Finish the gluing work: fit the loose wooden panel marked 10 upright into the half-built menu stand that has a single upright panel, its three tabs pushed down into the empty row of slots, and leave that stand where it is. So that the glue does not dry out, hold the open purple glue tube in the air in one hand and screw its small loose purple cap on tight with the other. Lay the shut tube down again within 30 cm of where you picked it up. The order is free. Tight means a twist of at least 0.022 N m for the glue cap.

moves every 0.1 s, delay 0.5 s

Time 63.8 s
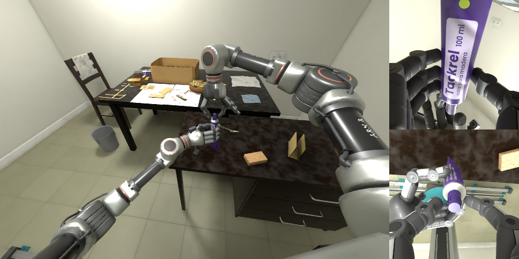C541 R524588380509599489598493518028t500476645i523602629m500522647r477601631e586540339 L524605377583498556445516582034t500529645i523477646m500477646r477477647e422624284

R500500500497469503500
hold
hold
Lt500489497i500505499
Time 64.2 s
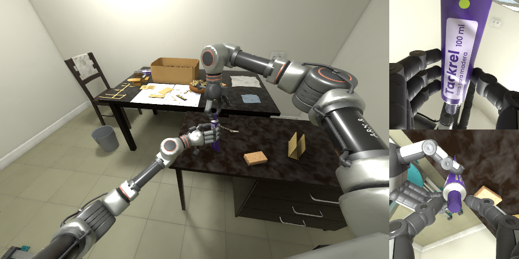C541 R524587380509599490555504584028t500476645i523602629m500522647r477601631e586540339 L524605377583498556445516582034t500529645i523477646m500477646r477477647e422624284

Rt500503500m500497500r500502498
Rt500505500m500495500
Rt500505500m500495500
R499499500501500501500t500505500m500494500
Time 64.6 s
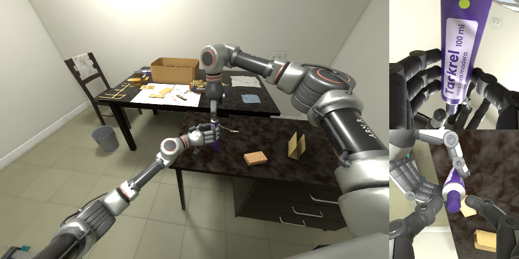C541 R524587380510599490519508598028t500476645i523602629m500522647r477601631e585540339 L524605377583498556445516582034t500529645i523477646m500477646r477477647e422624284

Rt500505500m500494500
R500500499500500500500t500505500m500494500
Rt500501499m500498499
Rt500504498i500498502m500492497r500502498
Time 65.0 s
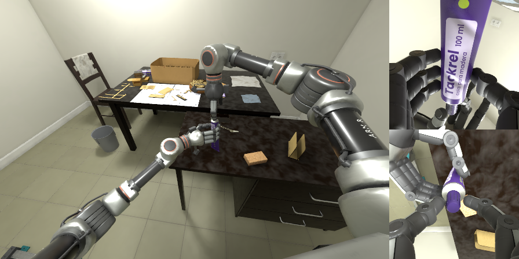C541 R524588380510599489520508598022t500479645i523602629m500519647r477600632e585540339 L524605377583498556445516582034t500528645i523476647m500477646r477477647e422624284

Rt500508497i500495504m500487494r500498501
Rt500510496i500494505m500485493r500495504
Ri500494505m500486494r500494505
R500500500500503499500i500494505m500486494r500496503
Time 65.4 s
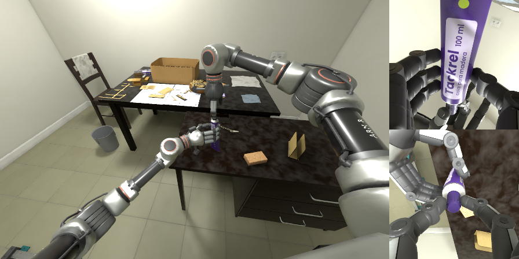C541 R523587380509599490520508598014t500482645i523602629m500515648r477600632e586540339 L524605377583498556445516582034t500528645i523476647m500477646r477477647e422624284

R500500500502521498500i500493505r500497502
R500500500504540496500i500493504
R501500500505549495500i500493504r500498501
R500499500505550495500i500493504r500497502
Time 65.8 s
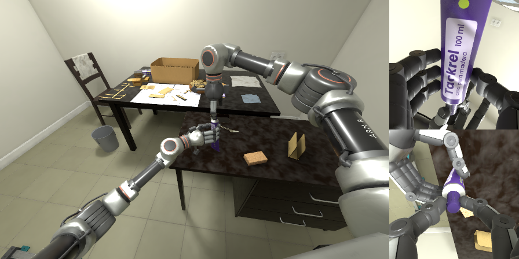C541 R523587380509599490520508598012t500483645i523598633m500513646r477594636e586540339 L524605377583498556445516582034t500528645i523476647m500477646r477477647e422624284

R500499500505550495500i500493504r500496502
R500500500504550495500i500493504r500496502
R500500499504550495500i500493503
R500500499505551495500r500496502e501495499
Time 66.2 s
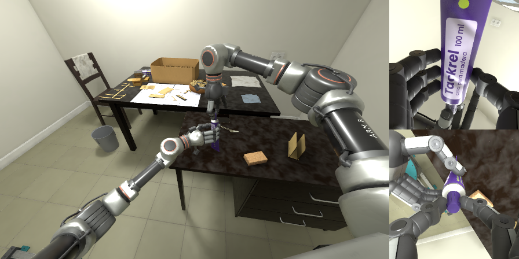C541 R524588380510599490557503582012t500483645i523589639m500513646r477590639e586540339 L524605377583498556445516582034t500528645i523476647m500477646r477477647e422624284

R500500500505551495500
R500499500505550495500r500496502
R499500500505550495500
R499500500505550495500r500497501
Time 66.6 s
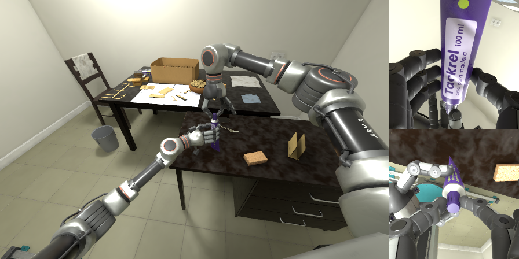C541 R524588380509599490598493520012t500483645i523582643m500513646r477585642e586540339 L524605377583498556445516582034t500528645i523476647m500477646r477477647e422624284

R500500500504550495500
R500500500504550495500r500497501
R500500500505551495500
R500500500505551495500
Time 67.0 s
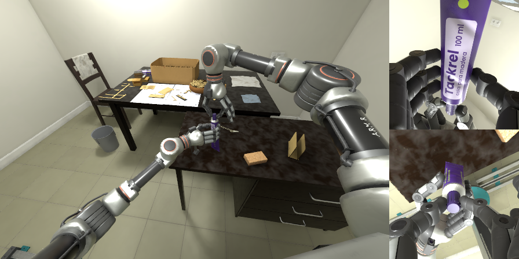C541 R524587380509599490583487446012t500483645i523578645m500513646r477582644e586538338 L524605377583498556445516582034t500528645i523476647m500477646r477477647e422624284

R500500500505550495500e500494499
R499500500505550495500
R499499500504550495500
R500500500504550495500 Li500507498
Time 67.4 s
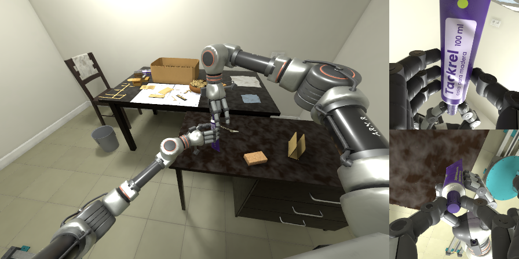C541 R524588380509599490521488403012t500483644i523578645m500513646r477578645e586538338 L524605377583498556445516582034t500528645i523476647m500477646r477477646e422624284

R500500500505550495500
R500500500505548495500
R500500500503538496500
R500499501502526498500
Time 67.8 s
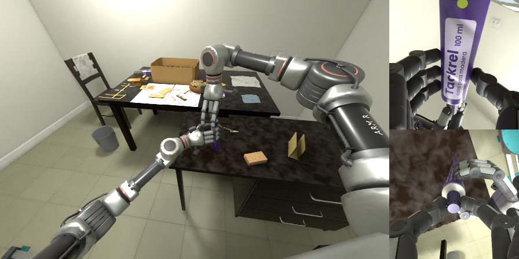C541 R523588380509599490447497415012t500483644i523578645m500513646r477578645e586536338 L524605377583498556445516582034t500528645i523476647m500477646r477477646e422624284

R500500501502520498500
R500500500502518498500
R500500500501511499500
R500500500501504500500
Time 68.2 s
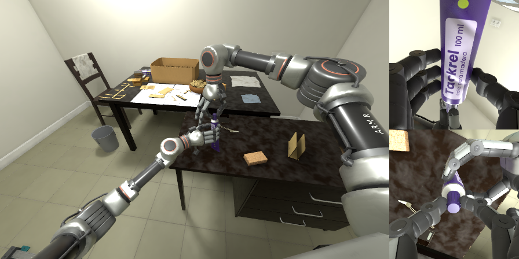C541 R523588380510599490404506472012t500483645i523578645m500513646r477578645e586535338 L524605377583498556445516582034t500528645i523476647m500477646r477477646e422624284

hold
hold
Rt500507497m500490496
Rt500502499m500497499
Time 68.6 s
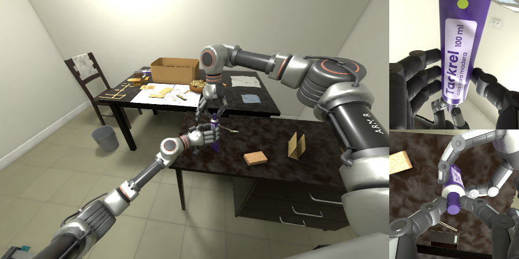C541 R523588380510599490400510501012t500483645i523578645m500513646r477578645e586534338 L524605377583498556445516582034t500529645i523476646m500477646r477478646e422624284

Rt500499500m500501500
Rt500499500m500501500
Rt500498500m500502500
Rt500498500m500502500
Rt500494500i500507497m500507500r500507497
Rt500493500i500516492m500507500r500514492
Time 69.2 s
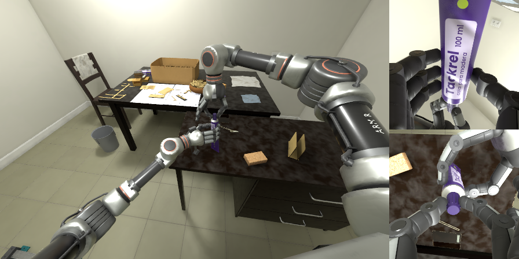C541 R523588380509599490400509502012t500483644i523578645m500513646r477578645e586534337 L524605377583498556445516582034t500529645i523476646m500477646r477478646e422624284

Rt500495500i500515492r500514492
Rt500498500i500513491r500513491
R500498500i500510492r500511492
R499488501i500509493m500501500r500509494
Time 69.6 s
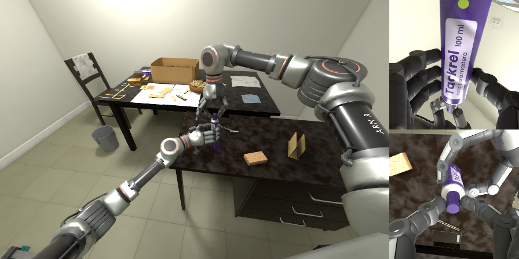C541 R523588380509599490400509503018t500480645i523578645m500516646r477578645e586534337 L524605377583498556445516582034t500529645i523477647m500477646r477478646e422624284

R498477502r500506496
R497469503502500502500r500504497
R498466504504500504500i500501499
R501472503506500505500
